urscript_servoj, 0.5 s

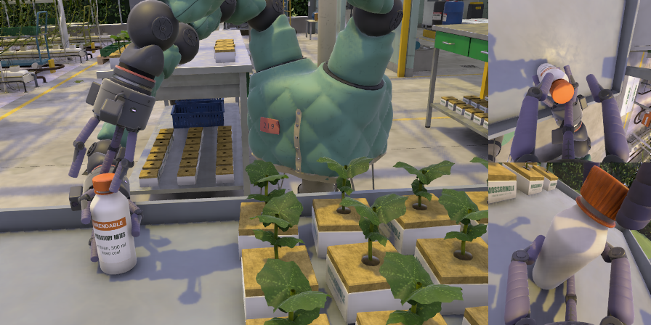R joints -1 80 27 27 94 43 -18, 795 121 66, 54 81 -21, 52 -13 85, 81. L joints -3 56 3 64 -23 31 -91, 788 115 169, 45 -14 -88, 85 -25 47, 60. Torso joints 252. Camera 1102 728 434, -68 -64 -36, -68 73 -4
servoj([-0.0197, 1.3918, 0.4751, 0.4642, 1.6332, 0.7538, -0.3062]) # right
rq_move(53) # right
servoj([-0.0591, 0.9792, 0.0559, 1.1243, -0.3949, 0.5495, -1.5865]) # left
rq_move(106) # left
set_torso([0.252])

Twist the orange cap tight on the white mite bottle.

rq_move(66) # right
servoj([-0.1711, 1.1186, -0.0519, 1.0867, -0.9043, 0.8096, -0.4099]) # left
